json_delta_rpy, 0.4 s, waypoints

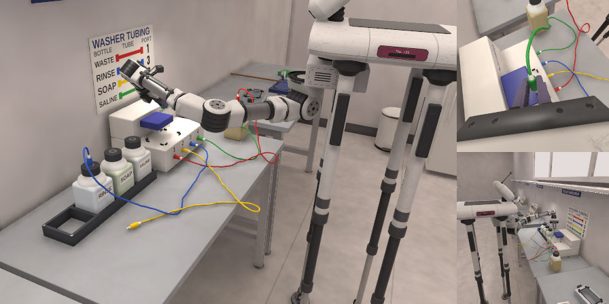R 785 12 271, -26 -63 -73, -93 37 0, 16. Base. Camera 183 1409 823, 20 -87 -45, -97 -25 4

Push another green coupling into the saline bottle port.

{"arm": {"position": {"x": 38.0, "y": 116.9, "z": 3.8}, "rotation": {"roll": -13.7, "pitch": 5.3, "yaw": 24.3}, "grip": 0.00}, "base": {"forward": 0.1, "left": 0.0, "turn_left": 0.0}}
